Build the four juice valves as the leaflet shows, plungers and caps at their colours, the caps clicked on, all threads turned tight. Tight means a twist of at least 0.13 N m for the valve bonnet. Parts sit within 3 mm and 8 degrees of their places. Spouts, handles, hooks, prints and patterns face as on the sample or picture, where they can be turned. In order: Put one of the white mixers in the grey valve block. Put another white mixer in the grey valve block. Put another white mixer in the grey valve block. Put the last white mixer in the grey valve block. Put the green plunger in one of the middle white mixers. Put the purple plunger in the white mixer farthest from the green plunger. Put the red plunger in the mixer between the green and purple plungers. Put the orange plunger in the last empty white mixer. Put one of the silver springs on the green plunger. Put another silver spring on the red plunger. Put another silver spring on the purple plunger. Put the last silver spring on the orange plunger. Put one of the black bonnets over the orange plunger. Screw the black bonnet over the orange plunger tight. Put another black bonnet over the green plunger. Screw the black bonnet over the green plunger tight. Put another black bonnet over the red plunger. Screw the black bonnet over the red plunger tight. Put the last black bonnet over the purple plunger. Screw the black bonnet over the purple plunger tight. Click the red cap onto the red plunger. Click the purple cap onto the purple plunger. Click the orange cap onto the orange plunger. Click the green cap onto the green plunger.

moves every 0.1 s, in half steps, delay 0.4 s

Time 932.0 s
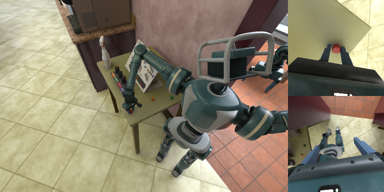C551 R657640380499600500575500434110e701606323 L475726392500600501428501430027e496635454

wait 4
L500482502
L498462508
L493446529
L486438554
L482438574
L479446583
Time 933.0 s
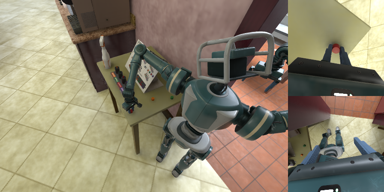C551 R657640380500600500575500434110e701606323 L475724392500600501428501430024e497633455

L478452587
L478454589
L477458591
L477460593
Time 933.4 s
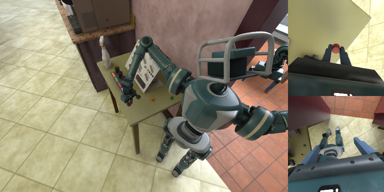C551 R657640380500600500575500434110e701606323 L472710405500600501428501430024e511618460

L477462591
L477462591
L477464591
L478466589
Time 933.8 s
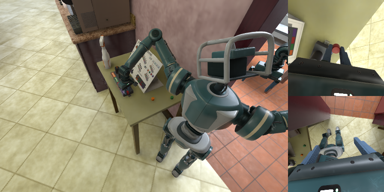C551 R657640380500600500575500434110e701606323 L468701422500600500428500430024e521613463

L479470585
L478474579
L483488562
L490500541
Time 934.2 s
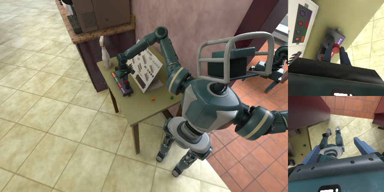C551 R657640380500600500575500434110e701606323 L462692444501600500428500430024e530612466

L495502519
L499500506502500500500
hold
hold
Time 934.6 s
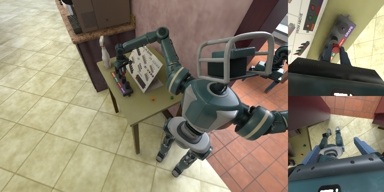C551 R657640381499600500575500434110e701606323 L459687459501600499428500430024e531613467

hold
hold
hold
L498512500
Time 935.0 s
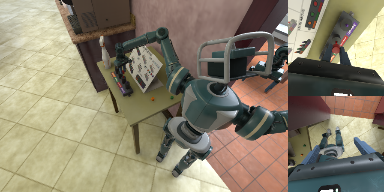C551 R657640380499600500575500434110e701606323 L458687461500600500429501430024e530613467

L498526500
L498534501
L498534500
L498526500
L500518500
L500508500
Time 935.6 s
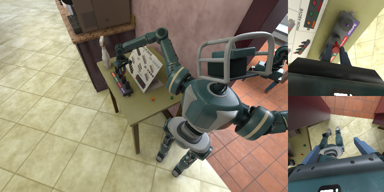C551 R657640380499600500575500434110e701606323 L458690461500600500429501430024e529614467

hold
hold
L500510500
L500520500
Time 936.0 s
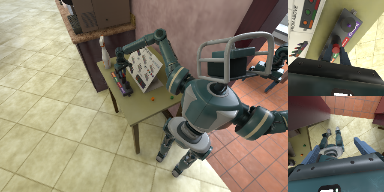C551 R657640380499600500575500434110e701606323 L458696462500600500429501430024e528616467

L500524500
L500526500
L500526500
hold
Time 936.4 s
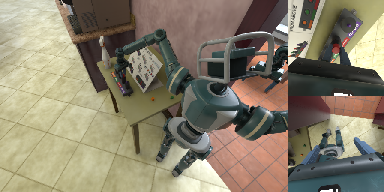C551 R657640380499600500575500434110e701606323 L458698461500600500428501430024e527616467

hold
L500518500
L500508500
L500500500
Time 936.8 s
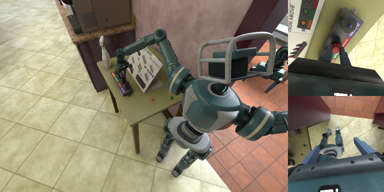C551 R657640380499600500575500434110e701606323 L458698461499600501428500430024e527617467

L500492500
L500490500
hold
hold
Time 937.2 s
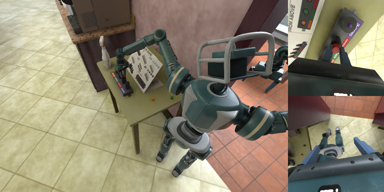C551 R657640381499600500575500434110e701606323 L457698461500600500428501430024e527616467

L502500500
L502504500500500500511
L500506500
hold
hold
